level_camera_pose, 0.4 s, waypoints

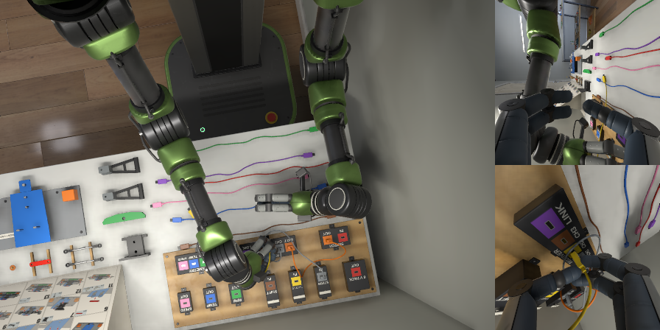R 68 1351 -127, 55 79 27, 15 -41 90, 0, tips 0 -4 127, 12 12 132, -12 -2 126. L 25 1246 1, -97 25 -1, 25 97 -4, 13, tips 0 16 130, 12 -15 131, -12 -14 130. Base. Camera 1401, 0 100 8, 100 0 0
R517838218555579527515459590000t500500500i500500500m500500500 L506812250403525499525597496013t500500500i500500500m500500500 B500500500

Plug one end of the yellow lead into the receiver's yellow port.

R517837219555579527515459590000t500520482i500475483m500489491 L506812250403525499525597496014t500501500
